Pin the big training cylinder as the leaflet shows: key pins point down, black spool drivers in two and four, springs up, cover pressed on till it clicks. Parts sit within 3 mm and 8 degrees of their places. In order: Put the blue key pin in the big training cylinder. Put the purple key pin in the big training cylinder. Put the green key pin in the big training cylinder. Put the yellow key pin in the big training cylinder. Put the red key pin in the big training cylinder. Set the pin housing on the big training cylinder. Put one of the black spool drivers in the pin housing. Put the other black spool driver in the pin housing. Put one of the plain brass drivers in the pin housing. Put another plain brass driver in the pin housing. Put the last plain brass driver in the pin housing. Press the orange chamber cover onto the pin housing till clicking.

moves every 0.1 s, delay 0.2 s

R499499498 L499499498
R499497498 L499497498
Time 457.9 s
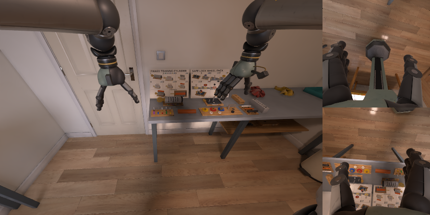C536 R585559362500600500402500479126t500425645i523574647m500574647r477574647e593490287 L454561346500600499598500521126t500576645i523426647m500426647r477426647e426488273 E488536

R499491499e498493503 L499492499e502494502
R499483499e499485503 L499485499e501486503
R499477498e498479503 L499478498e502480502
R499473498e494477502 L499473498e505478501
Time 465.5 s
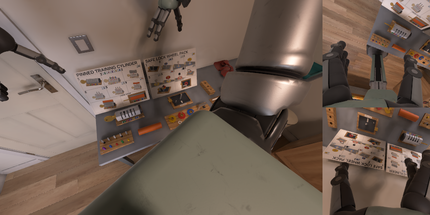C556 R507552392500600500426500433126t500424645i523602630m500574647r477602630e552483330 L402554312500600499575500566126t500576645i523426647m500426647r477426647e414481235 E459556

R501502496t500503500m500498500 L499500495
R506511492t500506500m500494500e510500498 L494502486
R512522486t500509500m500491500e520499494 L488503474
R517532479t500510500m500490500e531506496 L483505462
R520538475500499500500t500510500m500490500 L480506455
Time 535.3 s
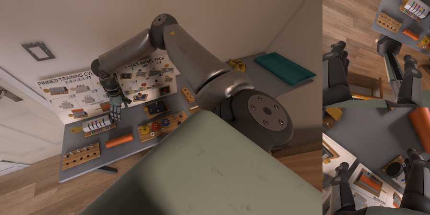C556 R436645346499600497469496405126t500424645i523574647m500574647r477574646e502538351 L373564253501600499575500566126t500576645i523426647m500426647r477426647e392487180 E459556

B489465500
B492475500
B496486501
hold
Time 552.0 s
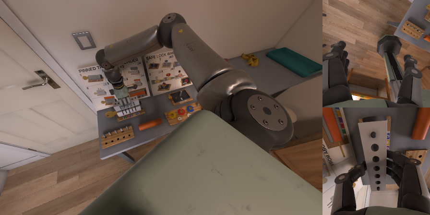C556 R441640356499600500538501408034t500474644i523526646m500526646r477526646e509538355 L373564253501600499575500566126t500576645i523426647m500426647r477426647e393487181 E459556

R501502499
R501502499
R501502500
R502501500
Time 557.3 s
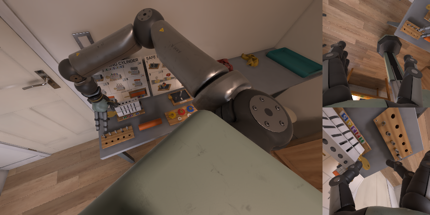C555 R423633327500600500485500401052t500460645i523602630m500530646r477599632e490533343 L373564253501600499575500566126t500576645i523426647m500426647r477426647e393487181 E459556

R490501481500510500500t500506499i500499500m500489498r500502498
R491502480500510500500t500501499i500500499m500499500r500503497e485503488
R491502481500510500500t500502500e485497486
R491504483500510501500t500503500i500502498r500503498e486500487
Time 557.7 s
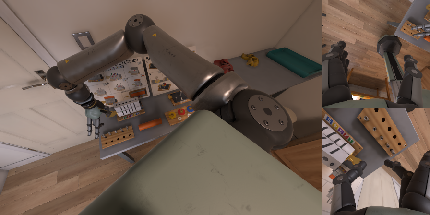C556 R418634319500600500470500405038t500468645i523599632m500523646r477598633e484535339 L373564253501600499575500566126t500576645i523426647m500426647r477426647e393487181 E459556

R492506485500510501500i500502498
R493509487500509500500r500504496
R494511488500508500500
R494515488500506500500i500505495r500502498
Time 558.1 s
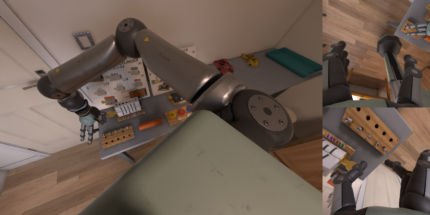C555 R414637312500600500456500410039t500470645i523597634m500527646r477601631e478537334 L373564253501600499575500566126t500576645i523426647m500426647r477426647e393487181 E459556

R495519489500504500500
R497519492
R499516495500501501500
R500514497
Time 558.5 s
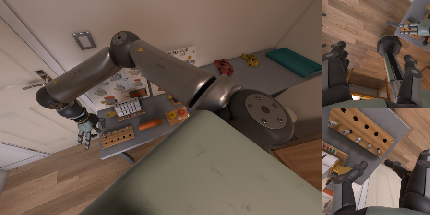C555 R411645308501600500450501414039t500471645i523598634m500527646r477603629e474543330 L373564253501600499575500566126t500576645i523426647m500426647r477426647e393487181 E459556

R501512498
R501507499
hold
hold
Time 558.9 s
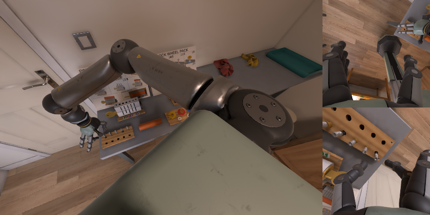C555 R411650306500600500449500414039t500471645i523598633m500527646r477603629e473547329 L373564253501600499575500566126t500576645i523426647m500426647r477426647e393487181 E459556

hold
hold
hold
R502499501
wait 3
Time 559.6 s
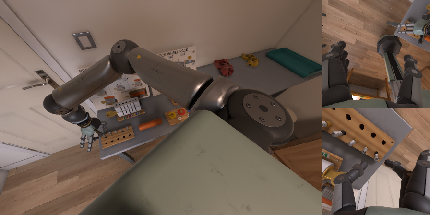C555 R411650307500600500449500414039t500471645i523598633m500527646r477603629e474547330 L373564253501600499575500566126t500576645i523426647m500426647r477426647e393487181 E459556

R502501500t500503500m500497500
R502503500t500505500m500495500
R501503500
R501503499t500505500m500495500
R502504499t500505500m500495500
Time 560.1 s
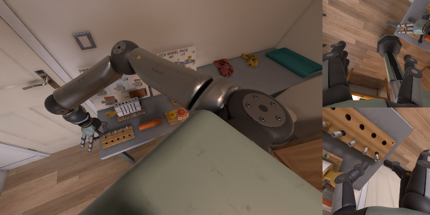C555 R411651307500600500449500414031t500474645i523598633m500523646r477603629e474547329 L373564253501600499575500566126t500576645i523426647m500426647r477426647e393487181 E459556

R502505499t500505500
R501507500t500503499i500504496m500495499r500499501
R501509500t500501500i500505496m500499500r500500501
R502506499t500503500m500497500
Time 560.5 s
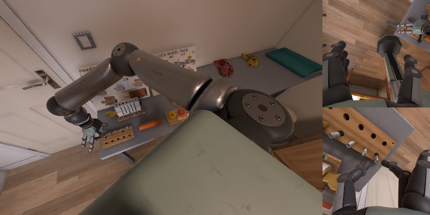C555 R411654307500600500449500414021t500479645i523598633m500518646r477603629e473549329 L373564253501600499575500566126t500576645i523426647m500426647r477426647e393487181 E459556

R502502500t500504501m500496501
R501500500
Rt500505500m500495500r500501499
Rt500505500m500495500
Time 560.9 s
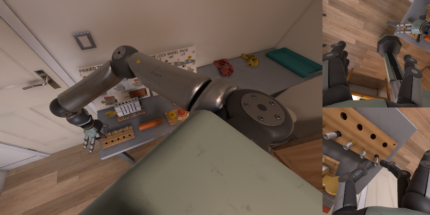C555 R411656307500600500449500414015t500482645i523601630m500515647r477601631e473550329 L373564253501600499575500566126t500576645i523426647m500426647r477426647e393487181 E459556

Rt500505500
Rt500503499m500495498r500501499
R502498500t500506497i500498502m500489495r500499501
R502491500t500510495i500494505m500483492r500495504
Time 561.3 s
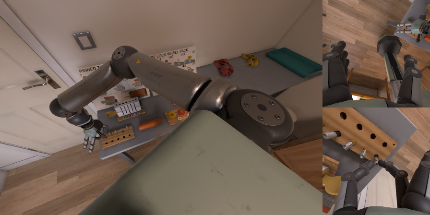C555 R411656307500600500449500414008t500486645i523602630m500511647r477601631e473550329 L373564253501600499575500566126t500576645i523426647m500426647r477426647e393487181 E459556

R501482500i500492507m500485493r500493506
R501471500t500510496i500493506m500484493r500493505e502481503
R502462500i500493505r500494505e503474502
R502455501r500493504
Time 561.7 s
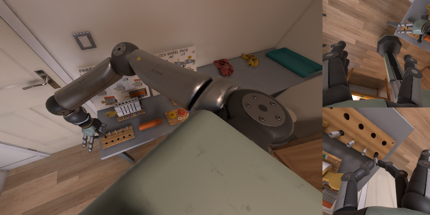C555 R411649307500600500449500414005t500487644i523594636m500510646r477594636e474545330 L373564253501600499575500566126t500576645i523426647m500426647r477426647e393487181 E459556

R503451502i500497502r500493504e506466501
R508454512i500496502r500494503e511462503
R512459522500499500500i500496502r500494504e517466508
R518473533i500496502r500493503
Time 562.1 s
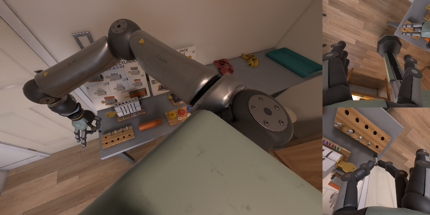C555 R412629309499600501449500414005t500487644i523589640m500510646r477586641e478530332 L373564253501600499575500566126t500576645i523426647m500426647r477426647e393487181 E459556

R522487541500499500500i500495503r500495502
R523496545
R523498545500499500500i500496502r500498501
R524499545
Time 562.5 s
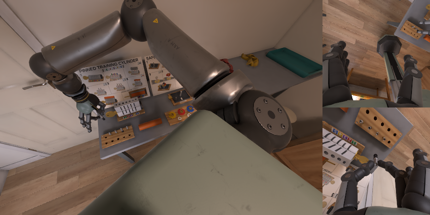C555 R420621326499600501451500413005t500487644i523583643m500510646r477580644e489524340 L373564253501600499575500566126t500576645i523426647m500426647r477426647e393487181 E459556

R524499544500499500500
R523499544i500498500e521498512
R522500543e520498510
R517504531501499500500i500498501
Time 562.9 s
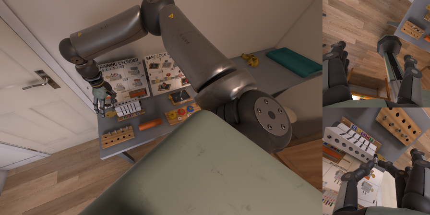C556 R430621346499600500452500412005t500487644i523580644m500510646r477578645e500524347 L373564253501600499575500566126t500576645i523426647m500426647r477426647e393487181 E459556

R511508518
R505506508
hold
R501499499
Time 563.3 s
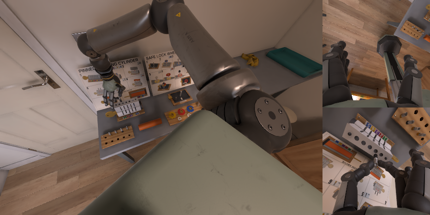C556 R434624355499600501453500412005t500487644i523578645m500510646r477578645e504525350 L373563253501600499575500566126t500576645i523426647m500426647r477426647e393487181 E459556

hold
hold
hold
R501499499
hold
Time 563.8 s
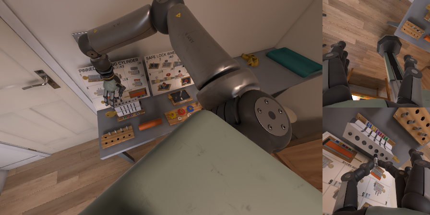C556 R434624355499600501453500412005t500487644i523578645m500510646r477578645e505525350 L373563253501600499575500566126t500576645i523426647m500426647r477426647e393487181 E459556

hold
R501499499
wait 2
R504503498498500501500
R507506497497500502500
R506507497
R504507499499500501500
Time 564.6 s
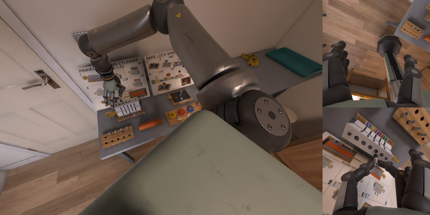C555 R435625355498600499453499412005t500487644i523578645m500510646r477578645e507526351 L373564253501600499575500566126t500576645i523426647m500426647r477426647e393487181 E459556

R502506499
R502505499
R501503499
hold
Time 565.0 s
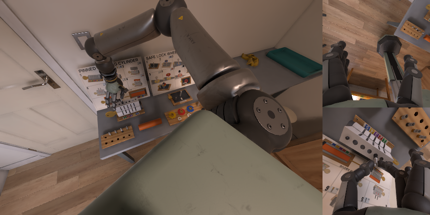C556 R436628354497600498453497412005t500487644i523578645m500510646r477578645e507528352 L373563253501600499575500566126t500576645i523426647m500426647r477426647e393487181 E459556

hold
hold
R502506500
R501513500
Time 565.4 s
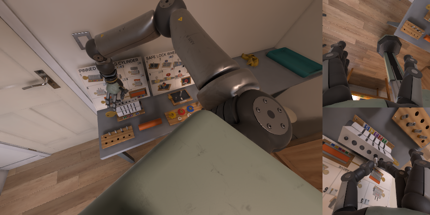C556 R436628354497600498453497412005t500487644i523578645m500510646r477578645e507528352 L373563253501600499575500566126t500576645i523426647m500426647r477426647e393487181 E459556

R501516499
R501513499
R501507500
R501502500
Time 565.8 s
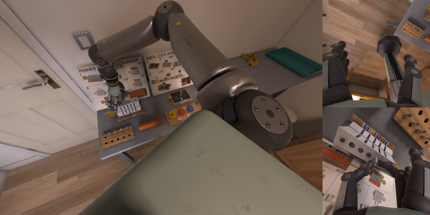C556 R436635354497600498453497412005t500487644i523578645m500510646r477578645e506532352 L373563253501600499575500566126t500576645i523426647m500426647r477426647e393487181 E459556

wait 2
Rt500507497m500488495
R501498500t500502499m500496498
Rt500499500m500501500
hold
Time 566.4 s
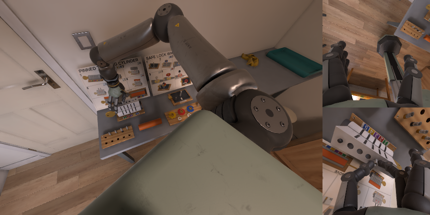C556 R436635354497600498453497412005t500487644i523578645m500510646r477578645e506532352 L373563253501600499575500566126t500576645i523426647m500426647r477426647e393487181 E459556

R502499499t500499500
Rt500499500m500500499
R501498499t500497500m500503500
R501496500t500494500i500508496m500507500r500508496
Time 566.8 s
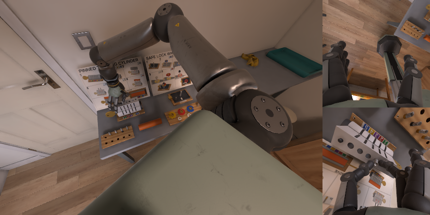C556 R436635354497600498453497412009t500485644i523578645m500512647r477578645e506532352 L373563253501600499575500566126t500576645i523426647m500426647r477426647e393487181 E459556

R501491500i500514492r500515491
R501487497t500497500i500517489m500504500r500519489
R501485486i500513491r500515490
R501487474i500511492r500510493e496490496
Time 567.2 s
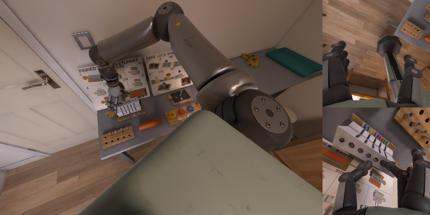C556 R436632354497600498453497412019t500480645i523587640m500518646r477588640e507530352 L373563253501600499575500566126t500576645i523426647m500426647r477426647e393487181 E459556

R501492463501501499500r500506495
R501497454501502499500i500505496
R501500450501502499500
R501504452501501499500
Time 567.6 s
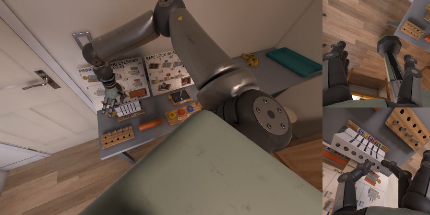C556 R436628341498600499452498412021t500480645i523600631m500519646r477601630e504527351 L373564253501600499575500566126t500576645i523426647m500426647r477426647e393487181 E459556

R501514456501501499500
R501524463
R501535476500501500500e481520493
R501540488
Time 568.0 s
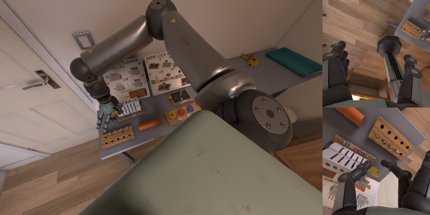C555 R436633322499600501450500413021t500480645i523602630m500519646r477602630e497531348 L373564253501600499575500566126t500576645i523426647m500426647r477426647e393487181 E459556

R501535496
R502524499
R502511500
hold
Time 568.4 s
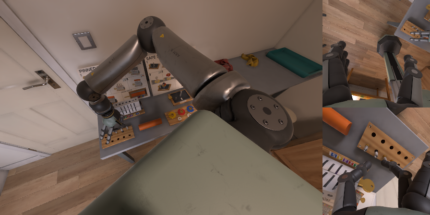C555 R436649316500600501449500414021t500480645i523602630m500519647r477602629e492540346 L373564253501600499575500566126t500576645i523426647m500426647r477426647e393487181 E459556

hold
hold
R501506500
R501511500
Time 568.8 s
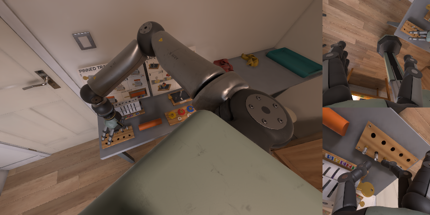C555 R436650316499600501449500414021t500480645i523602630m500519647r477602629e492541346 L373564253501600499575500566126t500576645i523426647m500426647r477426647e393487181 E459556

R502512499
R502509500t500501500m500498500
R502506500t500504500m500495500
R501502500
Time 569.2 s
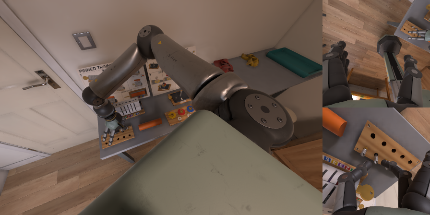C556 R436655316499600500449500414021t500480645i523602630m500519647r477602629e492544346 L373564253501600499575500566126t500576645i523426647m500426647r477426647e393487181 E459556

R501500500t500504500m500495500
Rt500504500m500495500
Rt500504500m500496500
Rt500504500m500497500
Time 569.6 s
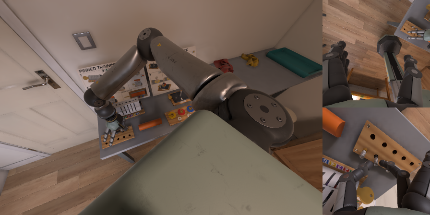C555 R436656316499600501449500414011t500484645i523602630m500513647r477602629e491545346 L373564253501600499575500566126t500576645i523426647m500426647r477426647e393487181 E459556

Rt500501499m500496498
R501498500t500505498i500496503m500489495r500497503
R501491500t500508496i500494505m500484492r500494505
R501482500t500509496i500494505m500485493r500494505
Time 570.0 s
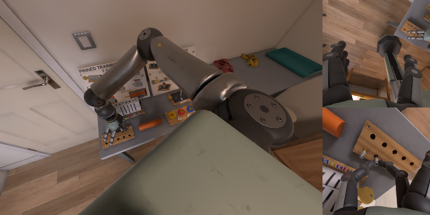C555 R436656316499600501449500414007t500486645i523602630m500511647r477602630e491545346 L373564253501600499575500566126t500576645i523426647m500426647r477426647e393487181 E459556

R501471500t500510496i500494505r500494505
R502462499i500494505r500494505e504474499
R502454501500500499500i500493505r500493505
R502451503i500493504
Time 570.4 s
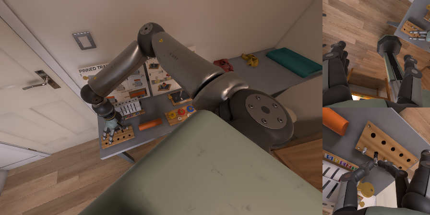C556 R436647316499600501449500414005t500487644i523595636m500510646r477596635e494537346 L373564253501600499575500566126t500576645i523426647m500426647r477426647e393487181 E459556

R504454514
R507461526500499500500i500495503r500496502
R510474538i500493504r500496502
R511487546499499500500r500496502
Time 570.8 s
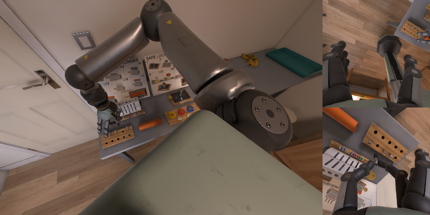C555 R436626321499600501450500414005t500487644i523587641m500510646r477589640e501525348 L373564253501600499575500566126t500576645i523426647m500426647r477426647e393487181 E459556

R512496549499499500500i500497502m500486494r500495503e520497508
R512499550500499501500i500498501r500495503e519498507
R511500548500498501500
R511500546i500500499
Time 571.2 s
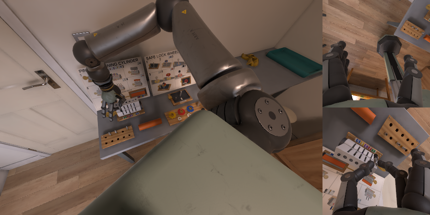C556 R441621341499600500451499413005t500487644i523581644m500510646r477583643e511523352 L373564253501600499575500566126t500576645i523426647m500426647r477426647e393487181 E459556

R509504534i500500499
R506508521i500499500
R503506509i500498501r500500499
hold
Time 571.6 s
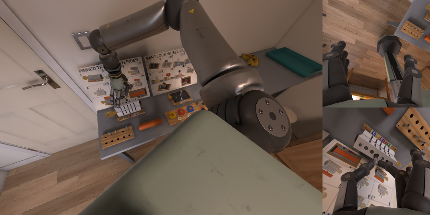C556 R444623358499600499453499412005t500487644i523580644m500510646r477581644e515524354 L373563253501600499575500566126t500576645i523426647m500426647r477426647e393487181 E459556

Rr500499500
Rr500498501
hold
hold
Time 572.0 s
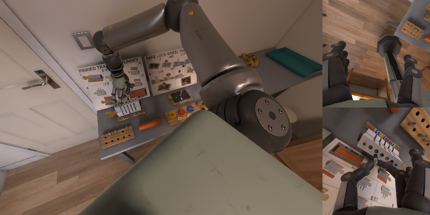C556 R445624360499600499452499412005t500487644i523578645m500510646r477580644e515525354 L373563253501600499575500566126t500576645i523426647m500426647r477426647e393487181 E459556

R503503497
R506506496499500501500
R505506497
R503505498
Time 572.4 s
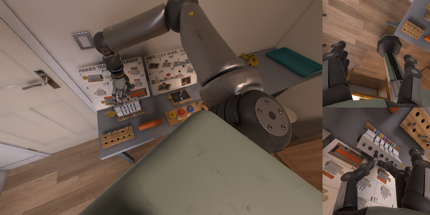C556 R446625359498600499453498412005t500487644i523578645m500510646r477578645e516526355 L373563253501600499575500566126t500576645i523426647m500426647r477426647e393487181 E459556

R502506498
R502505499
R501503500
hold
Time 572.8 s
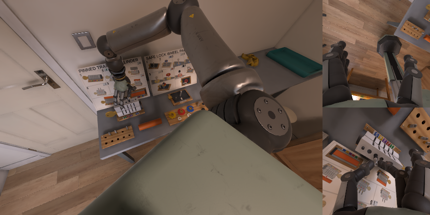C556 R446628358498600499452498412005t500487644i523578645m500510646r477578645e516527355 L373563253501600499575500566126t500576645i523426647m500426647r477426647e393487181 E459556

hold
hold
R501506499
R501513499
R501515499
